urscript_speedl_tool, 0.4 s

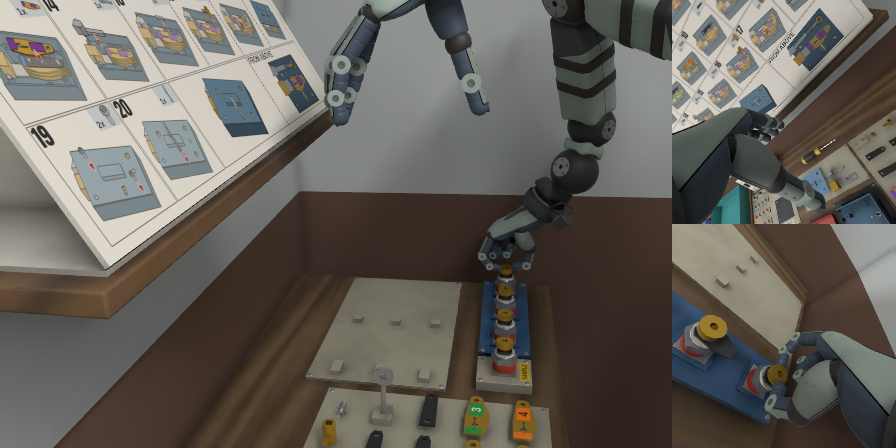R 258 468 1001, 1 100 0, -90 1 44, 7, tips 12 25 89, 22 52 91, 5 37 57, -9 34 51. L 49 86 478, 0 100 0, 100 0 -9, 81, tips 13 10 103, 18 -89 104, 3 -89 105, -11 -90 102. Base. Camera 1320, -2 34 94, 100 6 0

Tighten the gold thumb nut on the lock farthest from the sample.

speedl(in_tool([0.002, -0.004, 0.003, 0.02, 0.00, 1.51]), a=5) # right
rq_move(255) # right
set_thumb([0.001, -0.018, 0.010]) # right
set_index([-0.004, 0.016, 0.010]) # right
set_middle([0.000, 0.000, -0.004]) # right
set_ring([0.000, 0.003, -0.005]) # right
speedl(in_tool([-0.001, 0.000, 0.000, 0.00, 0.00, 0.00]), a=5) # left
rq_move(0) # left
set_thumb([0.000, 0.000, 0.000]) # left
set_index([0.000, 0.000, 0.000]) # left
set_middle([0.000, 0.000, 0.000]) # left
set_ring([0.000, 0.000, 0.000]) # left
set_base([0.000, 0.000, 0.000])
